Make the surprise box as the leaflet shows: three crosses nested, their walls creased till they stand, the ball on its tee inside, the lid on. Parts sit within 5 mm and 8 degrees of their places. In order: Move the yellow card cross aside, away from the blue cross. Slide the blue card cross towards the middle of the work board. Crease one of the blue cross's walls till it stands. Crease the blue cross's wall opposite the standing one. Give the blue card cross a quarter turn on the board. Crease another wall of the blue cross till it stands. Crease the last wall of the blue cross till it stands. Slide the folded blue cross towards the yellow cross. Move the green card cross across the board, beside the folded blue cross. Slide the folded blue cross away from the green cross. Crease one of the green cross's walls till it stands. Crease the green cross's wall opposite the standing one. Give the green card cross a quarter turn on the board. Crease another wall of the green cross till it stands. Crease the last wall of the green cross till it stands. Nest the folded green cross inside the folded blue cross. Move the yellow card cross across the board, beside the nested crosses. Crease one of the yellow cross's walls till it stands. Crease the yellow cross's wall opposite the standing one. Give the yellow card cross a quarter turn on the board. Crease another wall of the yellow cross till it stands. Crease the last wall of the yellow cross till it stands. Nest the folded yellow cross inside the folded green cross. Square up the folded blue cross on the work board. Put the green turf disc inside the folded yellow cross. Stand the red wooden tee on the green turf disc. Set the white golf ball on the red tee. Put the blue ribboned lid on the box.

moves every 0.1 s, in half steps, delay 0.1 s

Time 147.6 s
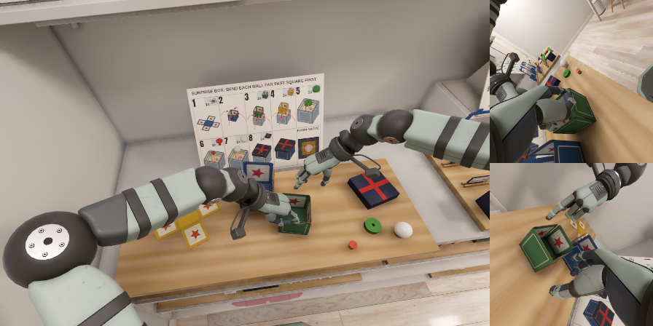C552 R543650345500600500401500488062t517505607i520590604m505571605r492533553e614579302 L514650317500600500401500488000t528434579i524408602m505466554r491469549e441575274

hold
hold
Rm500502500
hold
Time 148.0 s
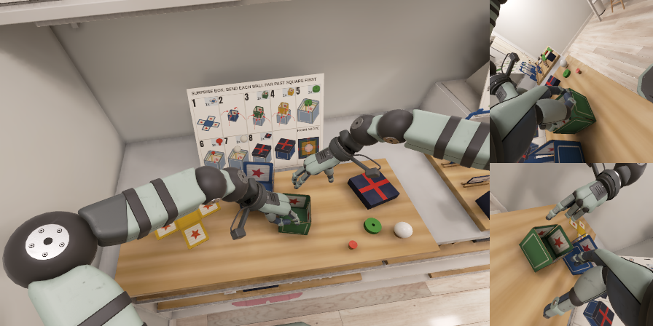C552 R543650345500600500401500488081t513490603i520589604m505590605r492534555e614579302 L514650317500600500401500488000t528434579i524408602m505466554r491469549e441575274

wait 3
R494484462500514506500t500508501i500494501m500496500 L453484496500490500500
R487474427499528511500t500511501i500491501m500493500 L404470495500480500500
R482486413501532510500t500513501i500488501m500490500 L388464492500478500500e436504426
R482506418501528510500t500512500i500489500m500489500 L386464493501478502500e443510428
